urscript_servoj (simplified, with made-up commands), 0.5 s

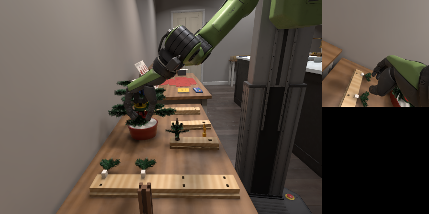R joints 14 43 84 -99 85, 436 -563 984, -2 -8 -100, -12 -99 8, 27, tips 15 26 125, 24 68 125, 7 67 125, -10 40 66. Torso joints 839. Base. Camera 893 -420 1170, -93 -17 -32, -16 99 -5
servoj([0.2397, 0.7507, 1.4613, -1.7342, 1.4922])
rq_move(185)
set_thumb([0.015, 0.026, 0.125])
set_index([0.024, 0.068, 0.125])
set_middle([0.007, 0.067, 0.125])
set_ring([-0.010, 0.040, 0.066])
set_torso([0.839])
set_base([0.000, 0.000, 0.0000])

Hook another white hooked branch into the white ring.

servoj([0.2458, 0.7590, 1.4795, -1.7583, 1.4862])
rq_move(184)
set_middle([0.006, 0.067, 0.125])
set_torso([0.785])
set_base([0.000, 0.000, 0.0002])
